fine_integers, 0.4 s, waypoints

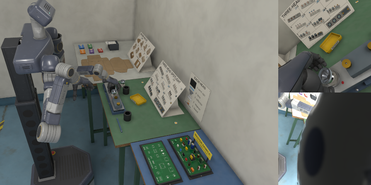R 211 -232 367, 0 0 -100, 68 73 1, 96, tips 15 -12 123, 21 106 124, 4 106 125, -13 107 122, -28 104 102. L 483 138 85, 3 1 -100, -100 0 -3, 57, tips 15 -11 125, 21 -82 125, 4 -82 125, -12 -83 122, -28 -85 109. Base. Camera 161 -1283 1106, 29 77 -57, 95 -31 7
21089,-23190,36684,11440,29231,82,9600,1496,-1210,12304,2108,10568,12423,398,10634,12532,-1252,10671,12162,-2814,10438,10222,48333,13820,8512,-22019,22066,-244,5653,1501,-1073,12461,2144,-8249,12531,413,-8204,12514,-1238,-8312,12195,-2777,-8515,10918,0,0,0

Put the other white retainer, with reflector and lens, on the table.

21105,-23155,36695,11442,29235,71,9600,1492,-1200,12307,2112,10562,12425,393,10631,12533,-1256,10666,12164,-2816,10434,10224,48365,13822,5663,-22017,22074,-265,5664,1505,-1075,12462,2142,-8266,12531,416,-8215,12515,-1236,-8328,12196,-2803,-8461,10896,2,0,-1
